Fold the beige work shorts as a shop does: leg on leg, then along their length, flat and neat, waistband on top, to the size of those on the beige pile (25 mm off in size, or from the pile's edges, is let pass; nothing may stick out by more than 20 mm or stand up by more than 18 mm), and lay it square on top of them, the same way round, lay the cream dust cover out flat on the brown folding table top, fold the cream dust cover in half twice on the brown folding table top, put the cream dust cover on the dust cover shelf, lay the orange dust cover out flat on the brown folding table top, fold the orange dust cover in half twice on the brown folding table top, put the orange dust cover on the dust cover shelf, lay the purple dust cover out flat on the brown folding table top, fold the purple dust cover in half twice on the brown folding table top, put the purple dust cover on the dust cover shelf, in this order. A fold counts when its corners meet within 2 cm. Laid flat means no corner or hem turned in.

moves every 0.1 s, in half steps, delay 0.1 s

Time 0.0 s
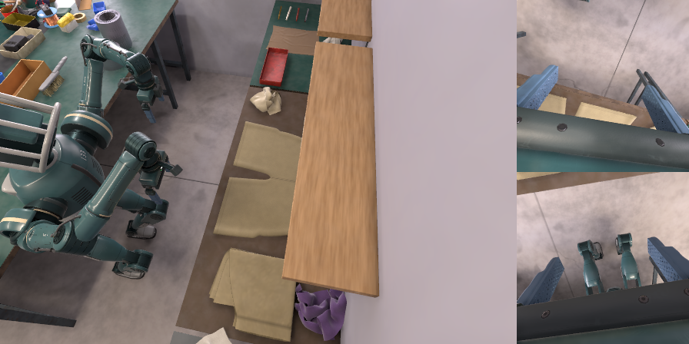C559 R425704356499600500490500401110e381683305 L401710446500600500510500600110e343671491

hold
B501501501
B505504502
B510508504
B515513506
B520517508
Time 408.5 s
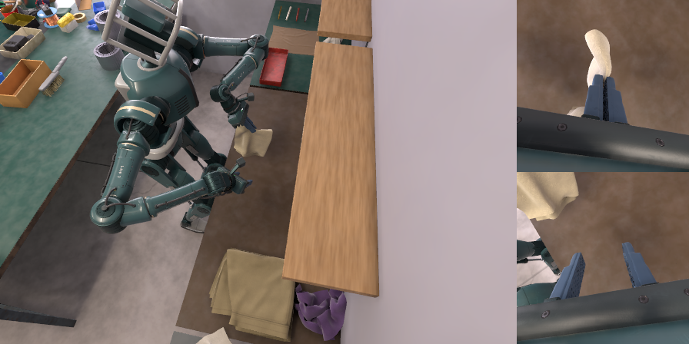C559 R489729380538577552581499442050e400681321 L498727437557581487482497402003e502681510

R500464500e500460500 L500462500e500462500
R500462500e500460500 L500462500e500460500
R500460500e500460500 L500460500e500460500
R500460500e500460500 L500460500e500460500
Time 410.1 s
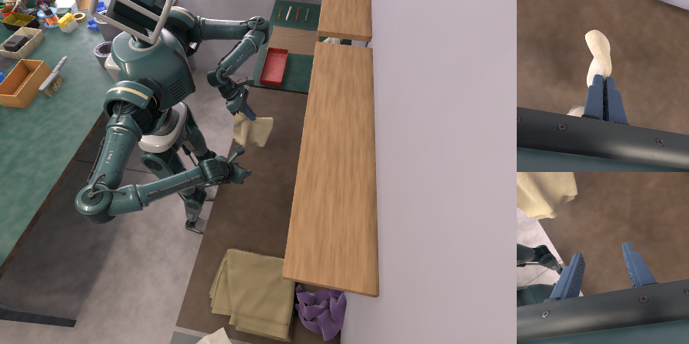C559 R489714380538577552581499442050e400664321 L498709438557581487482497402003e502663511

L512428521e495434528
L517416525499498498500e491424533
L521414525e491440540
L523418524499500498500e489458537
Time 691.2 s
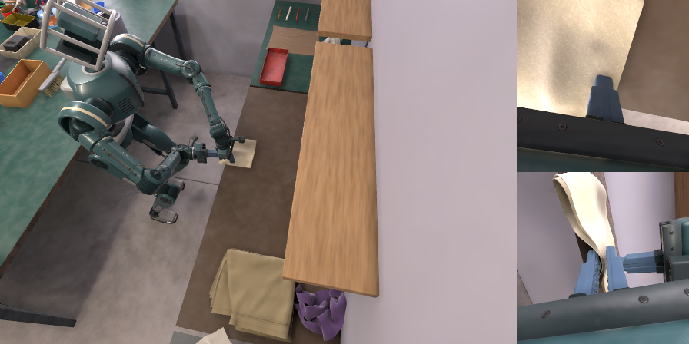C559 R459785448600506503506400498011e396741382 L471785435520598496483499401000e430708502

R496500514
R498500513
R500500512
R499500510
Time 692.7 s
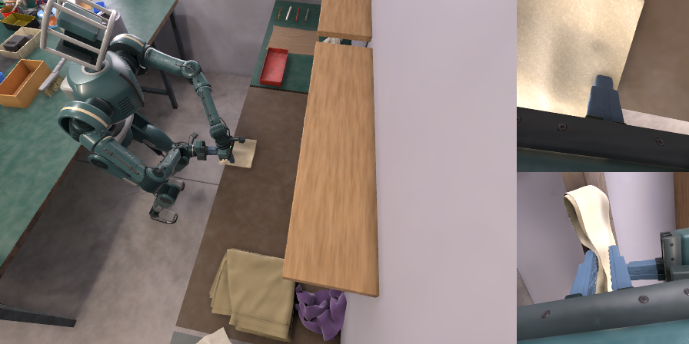C559 R458786452600506503506400498026e397743385 L471785435520598496483499401000e430708502

R498510501e503500505
R499510498
hold
R500504500
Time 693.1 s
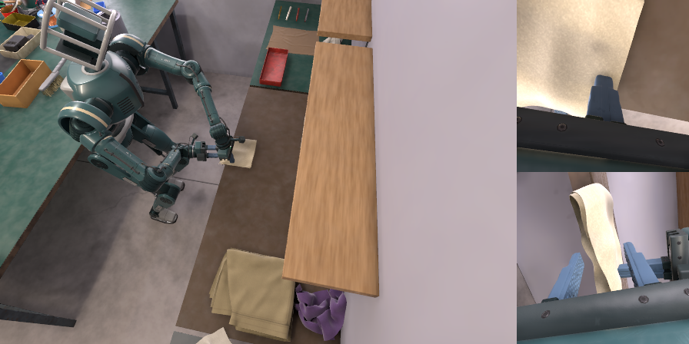C559 R458788451600507503507400497060e397744386 L471785435520598496483499401000e430708502

hold
hold
R488500500 L500488500500500500540
R474502499499500498500 L500474500498500501540
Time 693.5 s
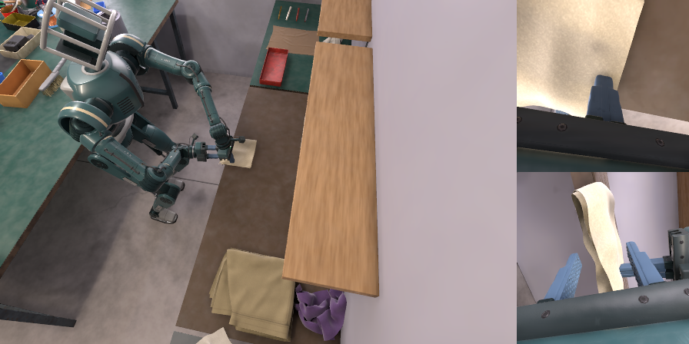C559 R457788452600507503507400497060e397744386 L471784435520598496483499401000e430708502

R470502496 L498462501494494501540
R474500494 L497460502490488503540
R483500494 L499468510485482506540
R488502495498500501500 L496480521479478508534
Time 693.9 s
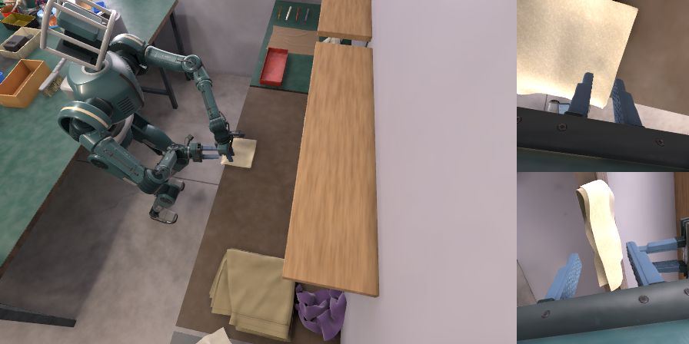C559 R451788450600506503506400498060e395745384 L470776436518598490491492401035e432703508

R491502496 L495482531475476510500
R494500497 L493480539475474510500e517484581
R494500497 L491482544475474510500e511480584
R493502495 L490482550475474510500e506488591
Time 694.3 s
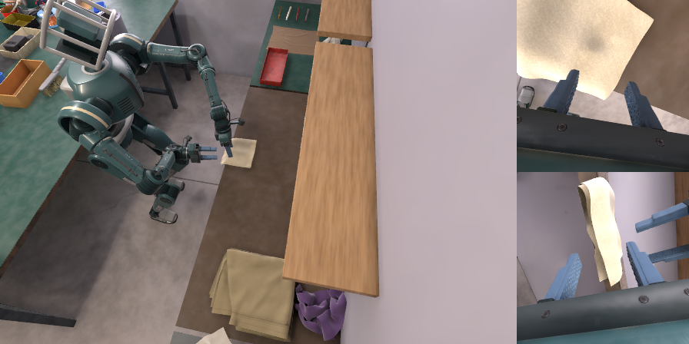C559 R449789449600507503507400498060e394745383 L468772445516595474514471405060e435700526

R493502495 L489482553475476510500e501496594
R494498494 L489480553475476510500e496498593
R495500496 L488484551475474510500e490498587
R495500496 L489488548475474510500
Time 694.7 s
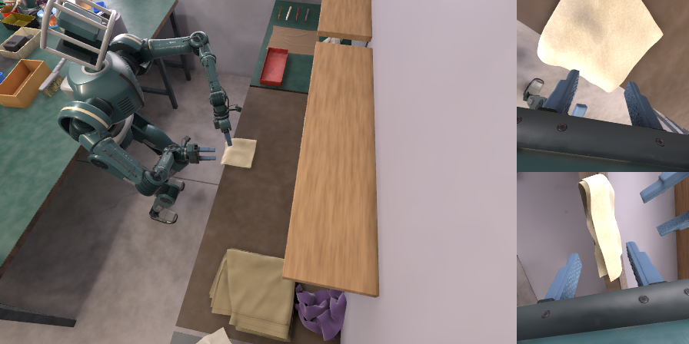C559 R448788448600507503507400498060e393745382 L466768455516591461532457415060e434699546

R496500498 L486490540476476511500
R496500498 L486492531477476509500
R496500498 L486498524480474498500
R498500497 L487502521482474489500
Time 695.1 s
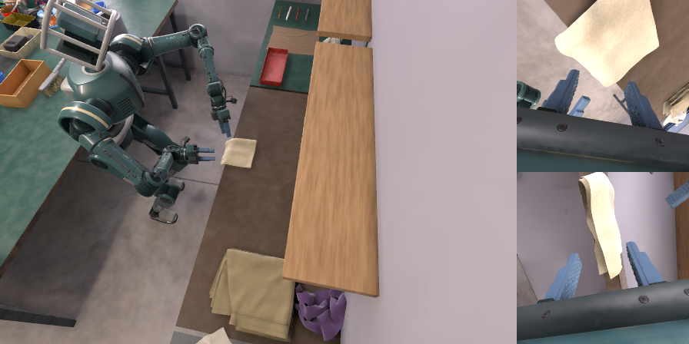C559 R448789448600506503507400498060e393745382 L463766463522583449548445431060e430700560

L485506518484474484500
R499500498 L482512517483474482500
R499500498 L481516515485474481500
R498500497 L483518514484474479500
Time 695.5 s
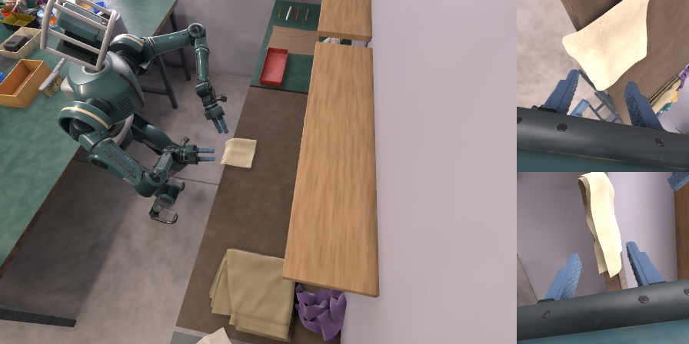C559 R447788447600506503506400498060e393745381 L459769466542573446552432448060e426708568

L483520514484474479500
R499500498 L481522515484474479500
R499500498e504496502 L483524514484474479500
L484524512484474479500
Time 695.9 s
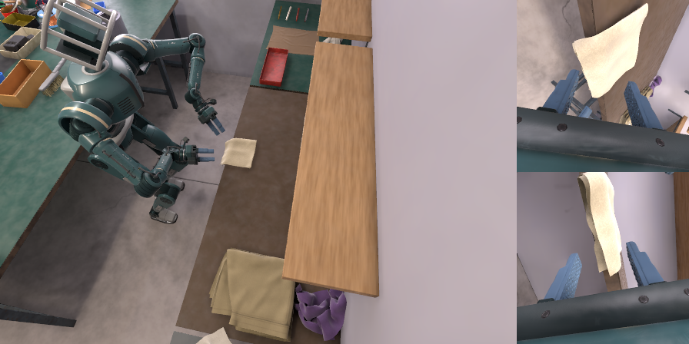C559 R447788447600506503507400498060e393745381 L455774470563558448549419467060e421724571

L487520510484474477500
R499500498 L487520510484474477500
L491522508484476477500
L494524506486478476500e481556474
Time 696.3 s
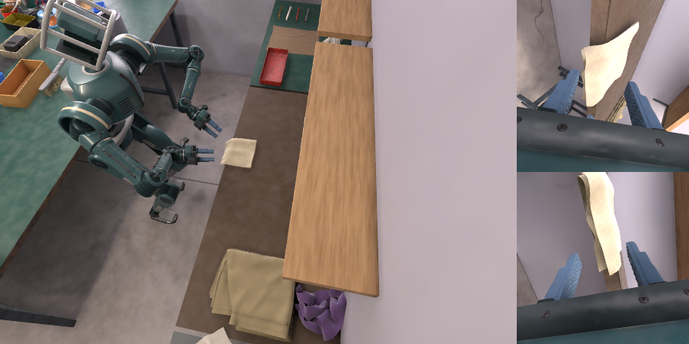C559 R447788447600507503507400498060e393745381 L452778471580541456539409486060e416739568

R497500499 L496532505488482472500
L494538501491488468500
R498502501 L493534500494492469500
R498500501 L495526499494492473500
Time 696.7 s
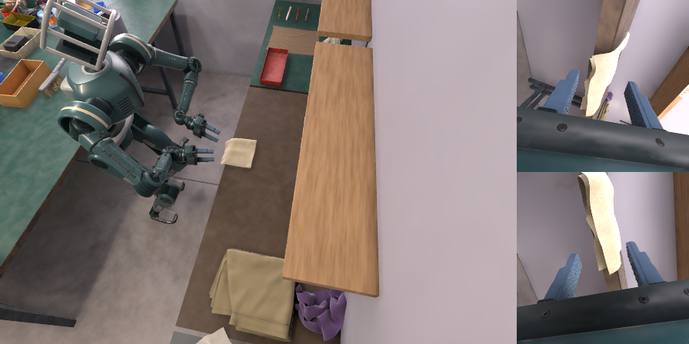C559 R446788447600506503507400499060e393745381 L451786472591519463519402496060e411750562

R498500501 L499520498495494480500
L499514498496496486500
L499506498498498492500
hold
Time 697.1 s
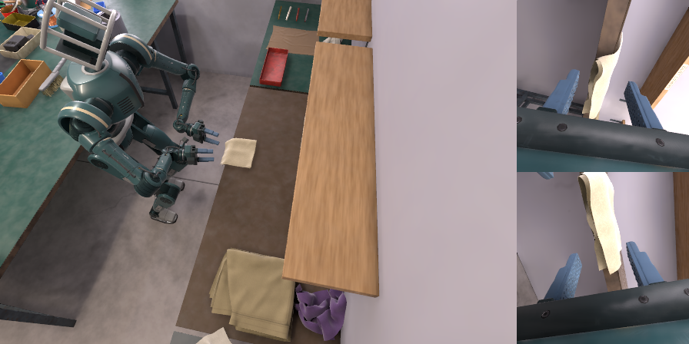C559 R446788447600506503507400498060e393745381 L450789472594507466507400499060e409755559

hold
R504500500 L506500494
R508500498 L510498490500502500500
R512498497502498499500 L514498488500504500500
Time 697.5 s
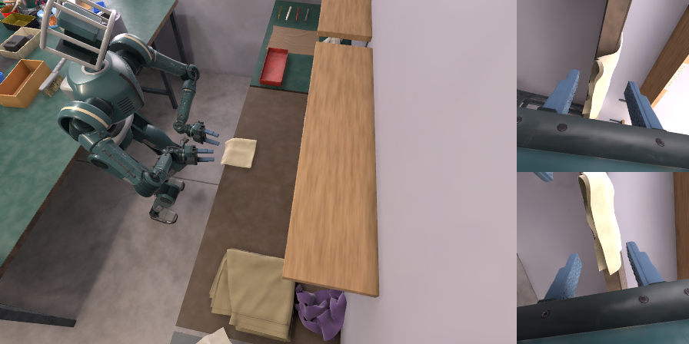C559 R447789447600506503506400498060e393744381 L451789470594507465507400499060e410755558

R517498497502496499500 L516498484
R521500497500496500500 L518500483501504502500
R522500494500496500500 L520500482501504502500e515490489
R523498496500496500500 L522498485500504500500
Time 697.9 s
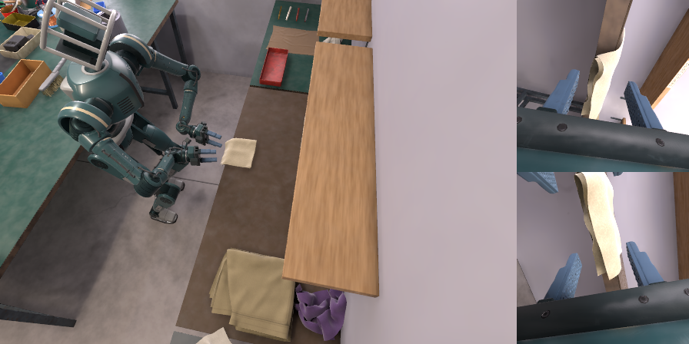C559 R451788446600506506506400498060e393743380 L455788467593507463507400499060e412754556

R523498496500496500500 L523498487500504500500
R523498496500496500500 L523500491
R525498495 L524498493
R525498495e511488503 L525500495
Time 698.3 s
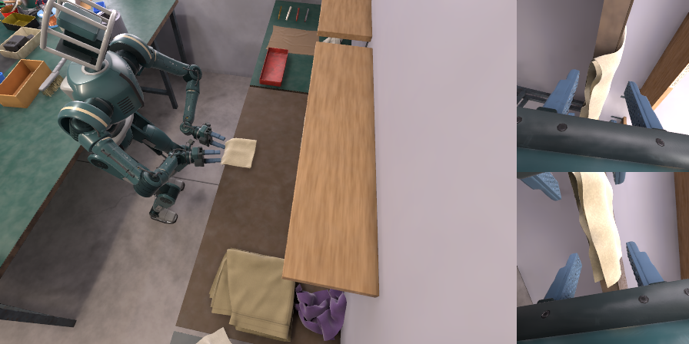C559 R457788445599506509506400498060e394741379 L460788465592507461507400498060e413753554

R525498495 L525500495
R526498497 L523498496
R523498496 L521496497
R514492496 L512490497
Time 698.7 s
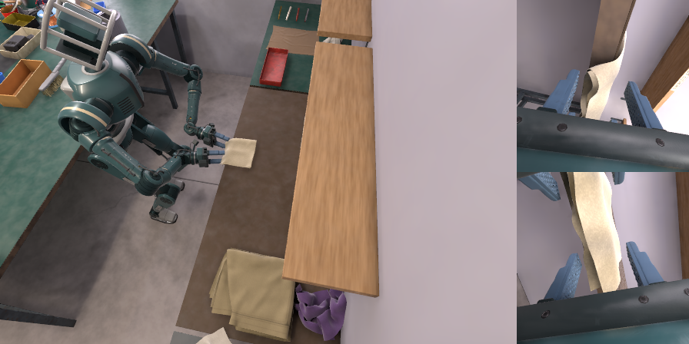C559 R462788444599506509506400498060e396739380 L466788464592507461507400499060e415752553

R503484498 L502484499
R494480501 L494480501
R490478503 L489478504e505488509
R489478502 L489478504
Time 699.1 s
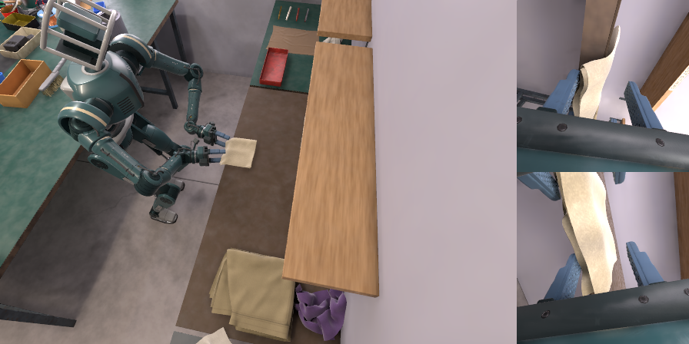C559 R461784444599506509506400498060e396737378 L465784464592508461508400498060e416750555

R489478502 L488480503
R491480501 L489482502
R492482502 L491482501
R494488501 L496486500
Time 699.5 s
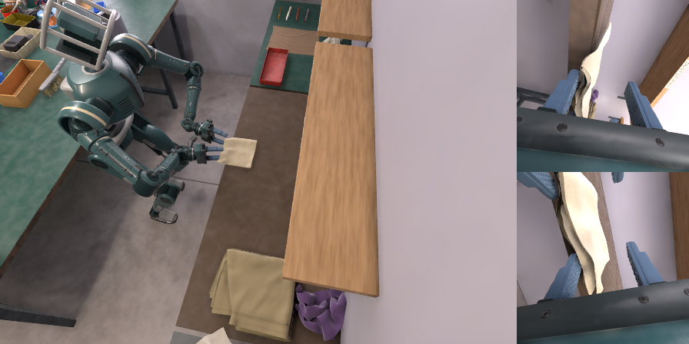C559 R459779444599506509506400498060e396735376 L462779465592508461508400498060e416749556

R498492501 L498490501
R500494500
hold
hold
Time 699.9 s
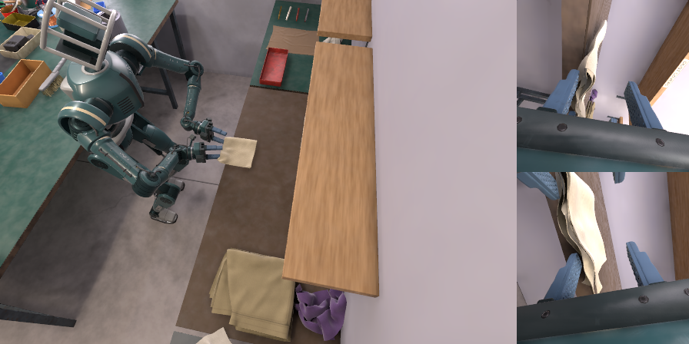C559 R459778445599506509506400498060e396735376 L462778465592508461507400498060e416748557

hold
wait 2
R500506500500500500460 L498506501500500500460
R500512500500500500460e504502507 L498510501500500500460
R498514501500500500460 L497512499500502500460
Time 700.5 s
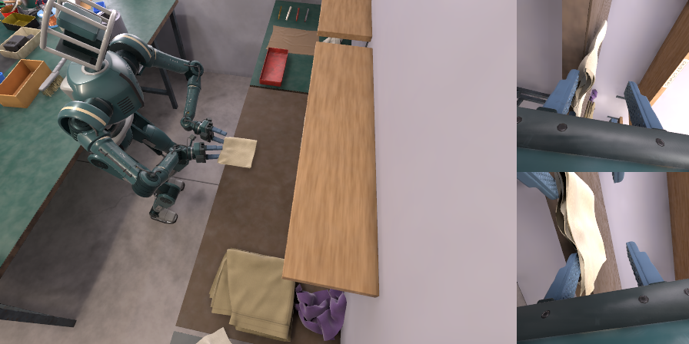C559 R459779444599506509506400498048e396735377 L462779465592507461507400498049e416749556

R498512501500500500468 L497512499500502500467
R498514501 L498512501
R498514501 L498512501
R498514501 L498512501
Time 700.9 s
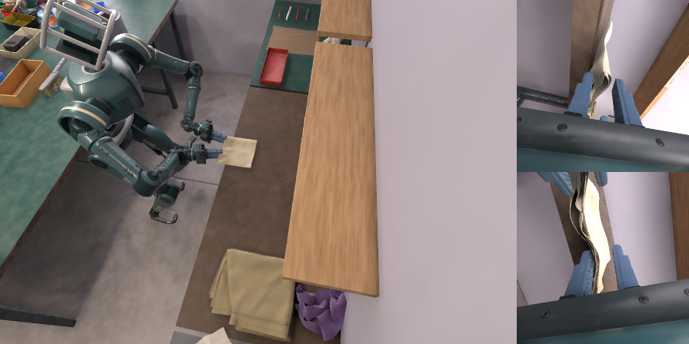C559 R459782445599506509506400498017e396737378 L462782465592507461507400498018e415750556

R500512500 L498512501
L500508500
hold
hold
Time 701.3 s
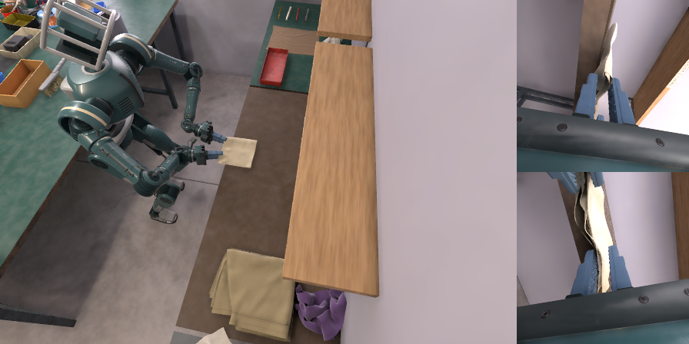C559 R459783445599506509506400498016e395738378 L462784465592507461507400498016e414750556

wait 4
R500498500
hold
hold
hold
R500502500501500502495 L498502501500500500495
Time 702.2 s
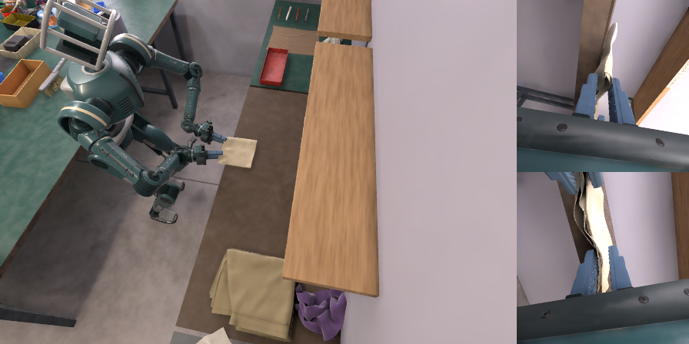C559 R459783445599506509506400498016e395738378 L462784465592507461507400498016e414750556

R499504498
R499504498500500500495 L497502499500498500495
R500504500500500500497 L499502498500498500497
R500502500500500500497
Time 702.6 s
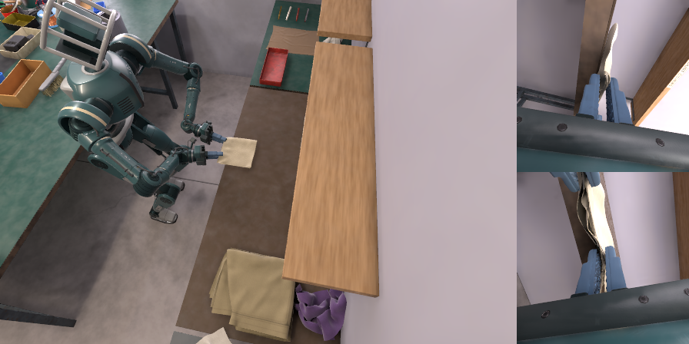C559 R459784444599506509507400498007e395738378 L461784465592508461508400498006e414751556

R500502500 L500502500500500500497
R498504501500500500497
L497502499
R500502500 L497502499
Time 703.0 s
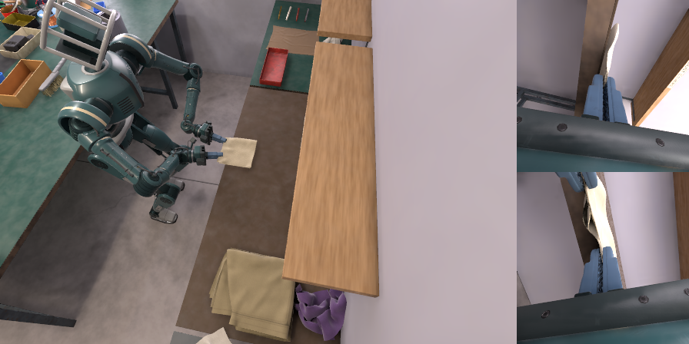C559 R458785445599506509507400498003e395738378 L461784465592508461508400498004e414751555

R499502498498500501505
L500502500499500498505
hold
hold
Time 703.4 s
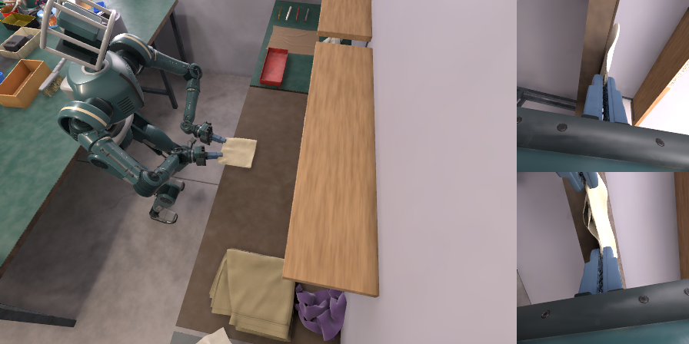C559 R458785444599507509507400498003e395738378 L461785465592507461507400499004e414752555

hold
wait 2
R502492499502500503500 L502492499500498504500
R504482500502498508500 L504482500502496511500e512486500
R508472498503494512500 L509470499503494512500
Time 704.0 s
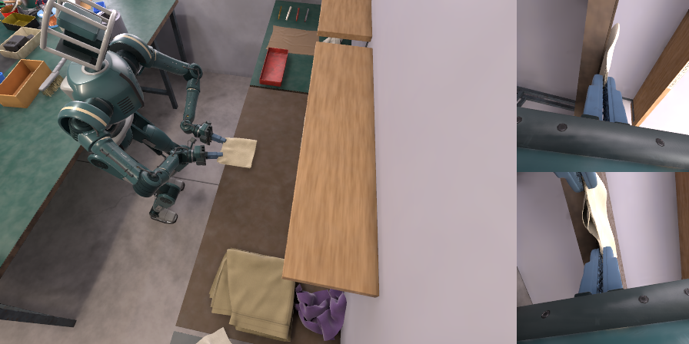C559 R459783444599510509510401498003e395736377 L461783465592510463510401499004e415750555

R511464498503494512500e507454475 L513464499502494515500
R512460497503494512500 L515460498502494515500
R515460498502496515500 L516460500502496515500
R517460497502498515500 L517460497502498515500
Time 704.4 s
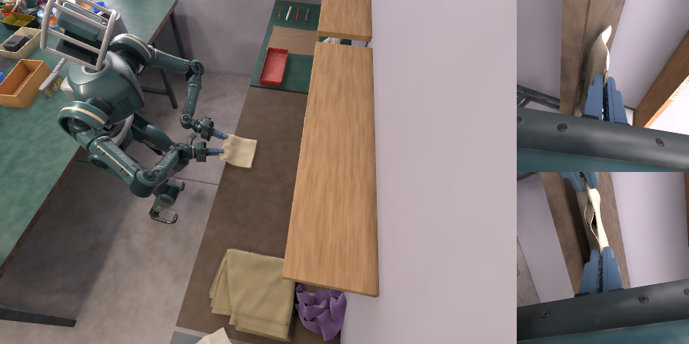C559 R461775444597520513520402497003e396727372 L464775465592521466522402498004e418746556

R519462496503500512500 L519462496502500515500
R520462495503500512500 L520462495503500512500
R521464497503500512500 L523462496502500511500e520466498
R523462496502500511500 L523464496502500511500
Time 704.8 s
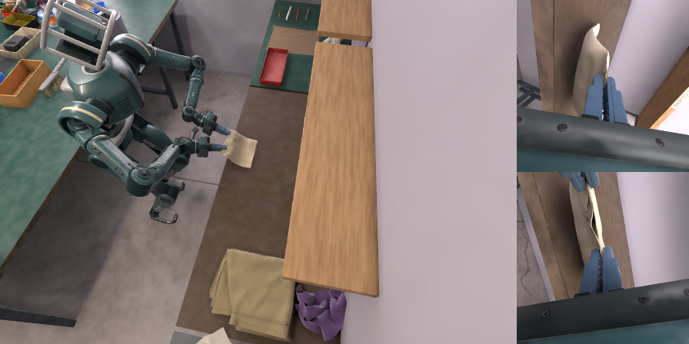C559 R466767443595529514530405495003e397719369 L469766464589530467531405497004e422740557

R523462496502500511500e505452493 L523462496502500511500
R523464496502500511500 L523464496502500511500
R523464496502500511500 L524464498502500511500
R525464495502500511500 L526464497502502511500
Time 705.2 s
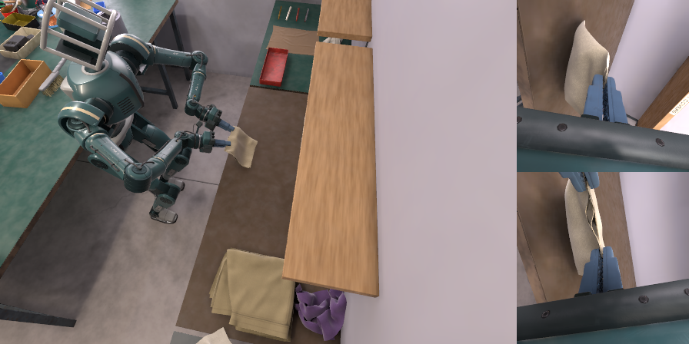C559 R471758442592536514537407494003e398710368 L474758463586538467539408496004e425733556

R525462495501502509500 L525464495501502509500
R525462495501502509500 L525466495501500509500
R525464495501500509500 L525466495501500509500
R522464494502500511500 L525464495502502511500
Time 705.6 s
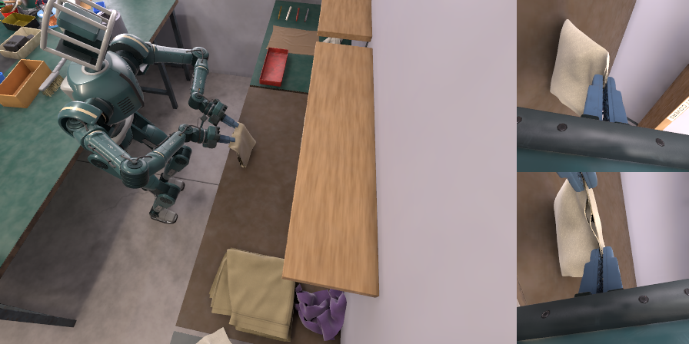C559 R476750441589543514544410493003e398702369 L479751462583544467545411495004e428727555

R520464495502502511500 L523464496502502511500
R519462496502502508500e502462508 L519460496502502508500
R517460497501502506500e500458507 L517460497501502506500
R511464498500502504500 L515462498500502504500e508468498
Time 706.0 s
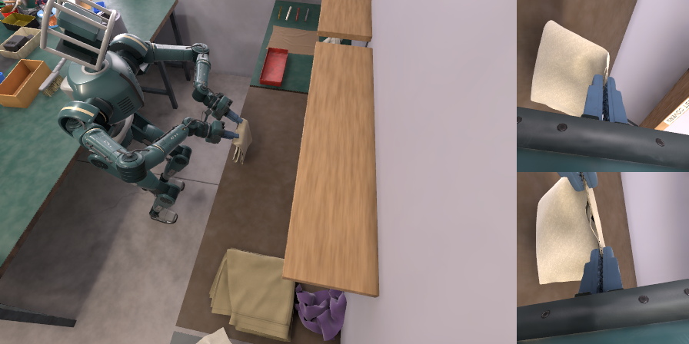C559 R480742440587548513549413492003e398693370 L484742461580550466551414493004e430721554

R508468498500502504500 L511468498500502504500
R505474497 L508474498
R502484499499502503500 L503484498501500502500
R502490499 L503492501501500502500
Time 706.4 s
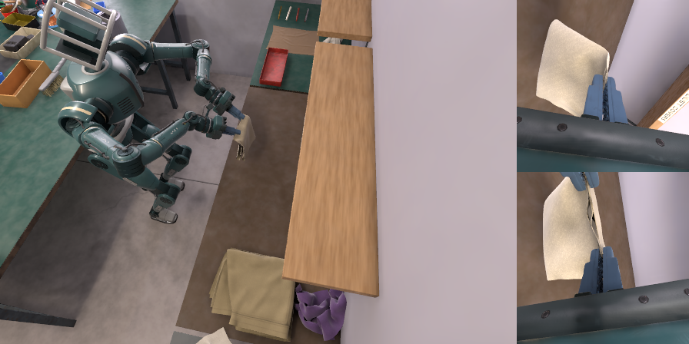C559 R482737440586550512551415491003e398689371 L485737461578552466553415492004e431716554

L501496502
R500500500
hold
hold
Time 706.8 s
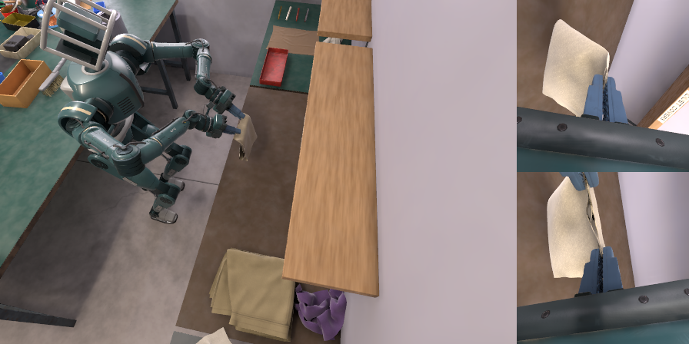C559 R482736440585551512552415491003e398688371 L486736461578552465553416492004e431716554

hold
hold
hold
hold
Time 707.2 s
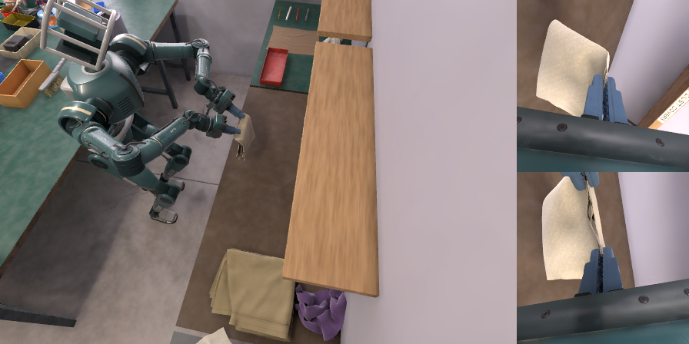C559 R482736440585551512552415491003e398688371 L486736461578552466553416492004e431716554

hold
hold
hold
hold
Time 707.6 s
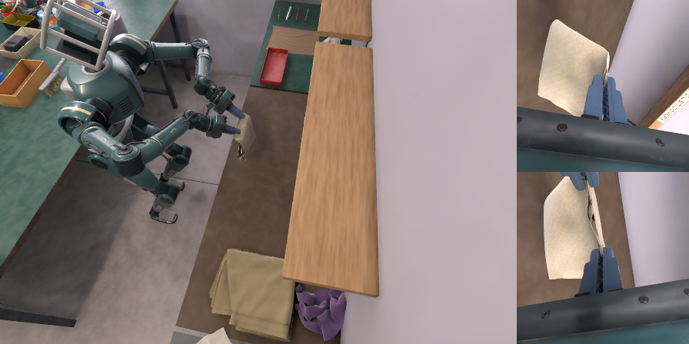C559 R482736440585551512552415491003e398688371 L486736461578552466553416492004e431716554

hold
hold
hold
hold
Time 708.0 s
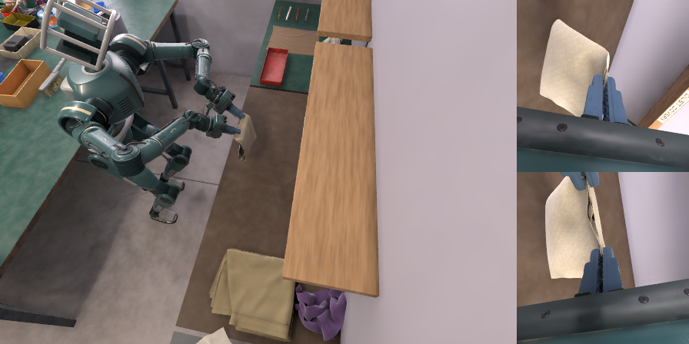C559 R482736440585551512552415491003e398688371 L486736461578552466553416492004e431716554

hold
hold
hold
hold
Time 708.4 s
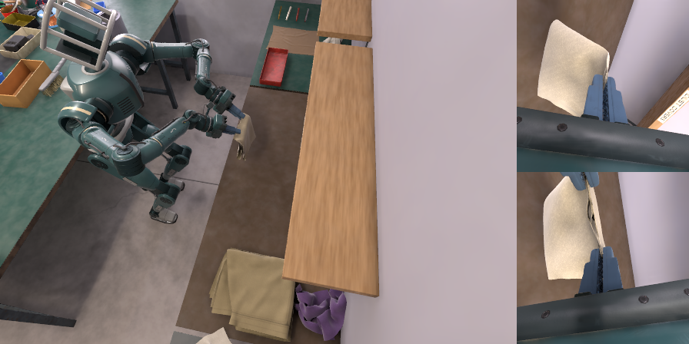C559 R482736440585551512552415491003e398688371 L486736461578552465553416492004e431716554

hold
hold
hold
R500492500e499494498 L500494500e498494501
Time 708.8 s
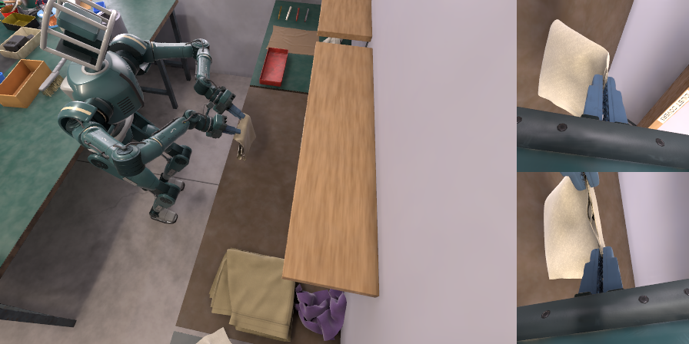C559 R482736440585551512552415491003e398688371 L486736461578552465553416492004e431716554

R500480500e499482498 L500482500e498482501
R500468500e499468498 L500468500e500468500
R500460500e499460498 L500458500e500458500
R500450500e497452499 L500448500e501452502
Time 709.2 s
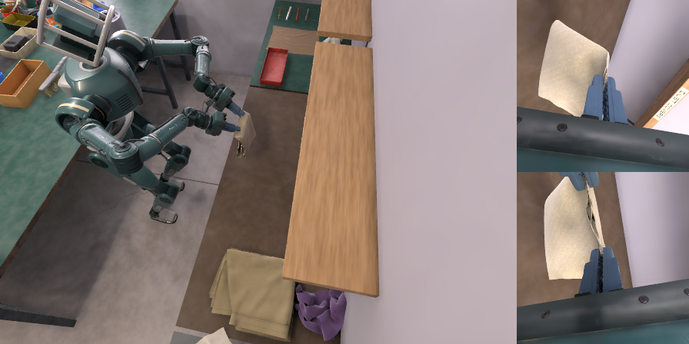C559 R482730440585551512552415491003e398682371 L486730461578552465553416492004e431710554

R500450500e497454499 L500450500e500456500
R498456501e499458498 L500458500e500460500
R500456500e499456498 L500458500e500456500
R500458500e499456498 L500458500e499456503
